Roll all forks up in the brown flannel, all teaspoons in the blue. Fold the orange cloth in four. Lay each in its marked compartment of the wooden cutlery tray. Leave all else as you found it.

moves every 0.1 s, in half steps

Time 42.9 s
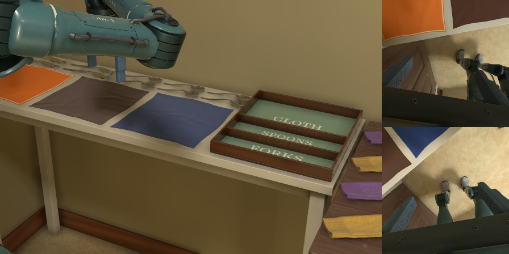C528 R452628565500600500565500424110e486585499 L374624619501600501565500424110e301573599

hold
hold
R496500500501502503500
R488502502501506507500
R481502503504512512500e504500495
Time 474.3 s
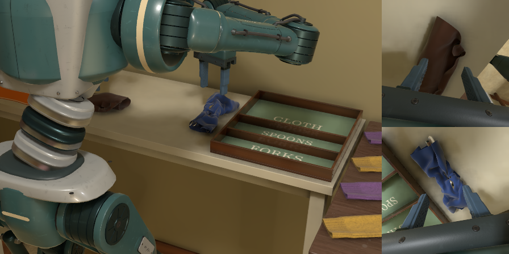C528 R517656607499600500433500574057e557600543 L440661623500600500481500402058e364610620

R507500520500536500500 L540492465500480500500
R507500520500536500500 L542492465500478500500
R508500518501536498500 L544492466500478500500
R509500519501536498496 L544492466500480500495
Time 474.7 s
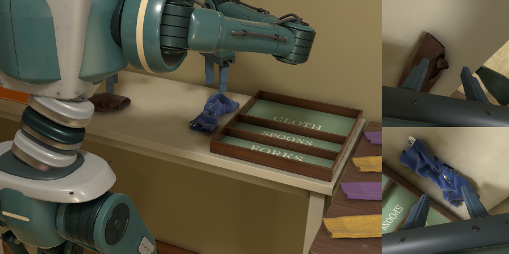C528 R519656612500600500456500590053e555601545 L450659615500600500498500400054e373613621

R509500521500536500500 L542492465500480500500
R508500518500534500497 L541494467500480500497
R507500516500532500500 L540496471500480500500
R507500516501530498500 L537498472500482500500
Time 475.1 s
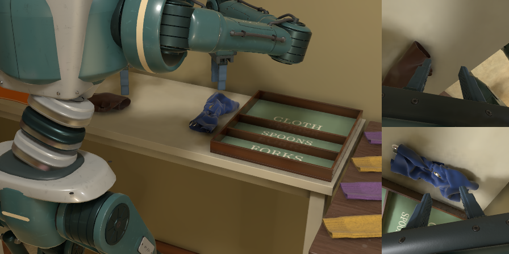C528 R520657616499600499480500598050e553602548 L459658608500600500513500401050e384616620

R505500515503530499500 L538500475500482500500
R505500515502530501497 L538502475500482500497e541496500
R507502516500532500500 L539504473500480500500e544494499
R507502516500534500500 L543504474500478500500
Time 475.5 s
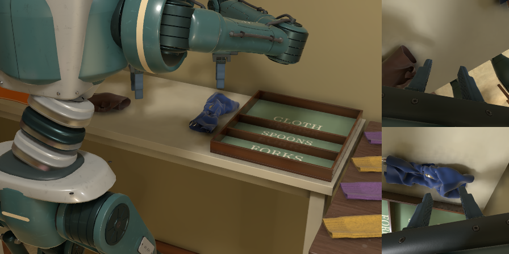C528 R521657619499600500504500600047e552603550 L467658603500600500528500404047e394616620

R505502515500534500500 L546504471500478500500
R507504516500536500497 L544506471500478500497
R507504516501536498500 L546506471500478500500
R505502515501536498500 L546506471501478498500
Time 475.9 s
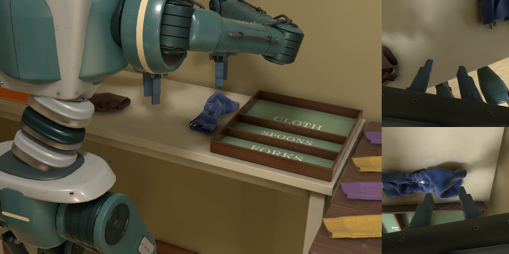C528 R523657623500600500531500595044e550603552 L478659596500600500544500410044e405618616

R505504515500536500500 L546508473501478498500
R505504515502534501497 L543508474500478500497
R505504515502532501500 L541508474500478500500
R505504513500530500500e494496508 L540506475501480498500
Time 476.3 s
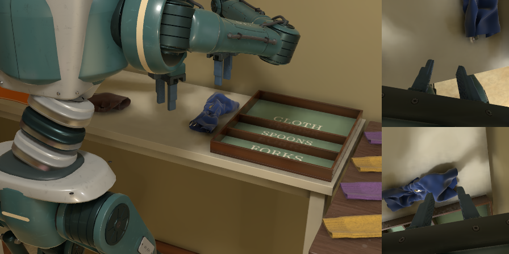C528 R524658626499600500555500584041e548604554 L487661590500600500558500419041e415620611

R504504510500528500500 L537506478501482498500
R504502510501524498497 L531506482500484500497
R503502508501520498500 L526504485500488500500
R501502507500518500500 L522504488500490500500
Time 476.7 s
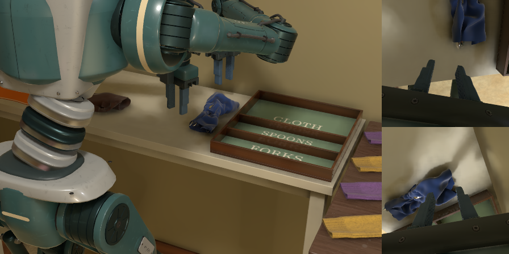C528 R525659628500600500569500573038e547604555 L494662587500600500567500426038e421620606

R502502505500512500500 L515504491500492500500
R501500503500506500500 L509502493
L505500498501498498500
R500500500 L502500501501498498497
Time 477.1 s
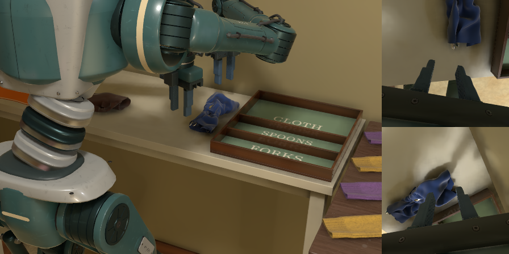C528 R525659628500600500572500569038e546604556 L496663586500600500569500428038e424620605

L500500500
hold
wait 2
R500500500500498500503 L500500500500504500500
R500500500501496498508 L502500501500508500500
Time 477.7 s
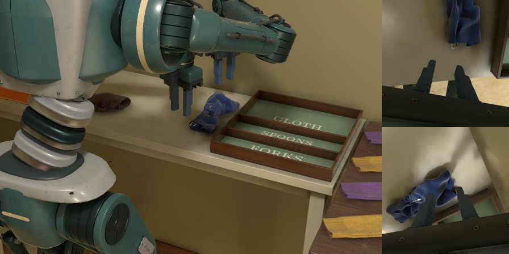C528 R525659628500600500572500570038e546604556 L496663586501600500569500428035e424621605

R501500498501490498500 L504502500500512500500
R501500498503484499505 L507502499500516500500
R499500497503480497500 L509502499502522501500
R499502497503478497505 L510502502503526499497
